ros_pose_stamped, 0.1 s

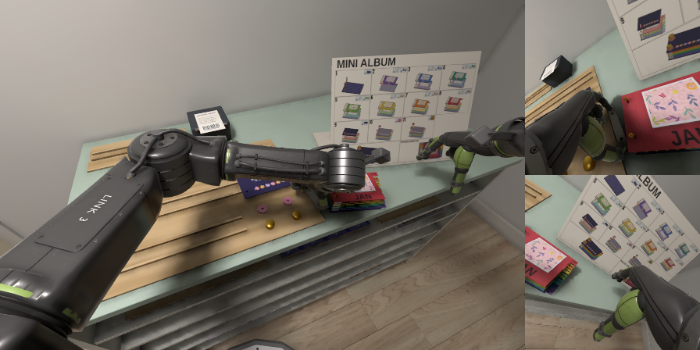R 521 -366 897, 0 0 -100, 98 19 0, 96, tips 15 -12 123, 23 104 125, 6 106 126, -10 40 66, -22 39 59. L 493 -88 813, 3 -10 -99, -89 -46 2, 43, tips 15 -7 119, 15 -86 119, 6 -44 74, -10 -40 66, -21 -39 59. Base. Head 6 46. Camera 101 5 1277, 69 7 -72, 10 -100 0
right_pose: {position: {x: 0.5208, y: -0.3657, z: 0.8969}, orientation: {x: 0.637, y: 0.771, z: -0.001, w: 0.002}}
right_gripper: {position: 0.0960}
right_thumb: {thumb_x: 0.0146, thumb_y: -0.0121, thumb_z: 0.1230}
right_index: {index_x: 0.0232, index_y: 0.1039, index_z: 0.1249}
right_middle: {middle_x: 0.0061, middle_y: 0.1062, middle_z: 0.1256}
right_ring: {ring_x: -0.0097, ring_y: 0.0403, ring_z: 0.0657}
right_little: {little_x: -0.0215, little_y: 0.0390, little_z: 0.0593}
left_pose: {position: {x: 0.4926, y: -0.0879, z: 0.8131}, orientation: {x: 0.854, y: -0.518, z: 0.042, w: 0.036}}
left_gripper: {position: 0.0429}
left_thumb: {thumb_x: 0.0153, thumb_y: -0.0069, thumb_z: 0.1186}
left_index: {index_x: 0.0152, index_y: -0.0859, index_z: 0.1193}
left_middle: {middle_x: 0.0061, middle_y: -0.0437, middle_z: 0.0742}
left_ring: {ring_x: -0.0099, ring_y: -0.0404, ring_z: 0.0659}
left_little: {little_x: -0.0214, little_y: -0.0391, little_z: 0.0594}
base: {forward: 0.0000, left: 0.0000, turn_left: 0.000}
head: {pan: 0.100, tilt: 0.799}

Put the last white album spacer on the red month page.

right_pose: {position: {x: 0.5211, y: -0.3657, z: 0.8967}, orientation: {x: 0.637, y: 0.770, z: -0.002, w: 0.002}}
right_thumb: {thumb_x: 0.0146, thumb_y: -0.0123, thumb_z: 0.1235}
right_index: {index_x: 0.0233, index_y: 0.1059, index_z: 0.1247}
right_middle: {middle_x: 0.0060, middle_y: 0.1064, middle_z: 0.1255}
right_ring: {ring_x: -0.0098, ring_y: 0.0402, ring_z: 0.0653}
right_little: {little_x: -0.0213, little_y: 0.0389, little_z: 0.0594}
left_pose: {position: {x: 0.4934, y: -0.0878, z: 0.8099}, orientation: {x: 0.854, y: -0.518, z: 0.041, w: 0.036}}
left_gripper: {position: 0.0435}
left_thumb: {thumb_x: 0.0151, thumb_y: -0.0066, thumb_z: 0.1193}
left_index: {index_x: 0.0151, index_y: -0.0865, index_z: 0.1198}
left_middle: {middle_x: 0.0061, middle_y: -0.0437, middle_z: 0.0740}
left_ring: {ring_x: -0.0101, ring_y: -0.0405, ring_z: 0.0652}
left_little: {little_x: -0.0207, little_y: -0.0391, little_z: 0.0586}
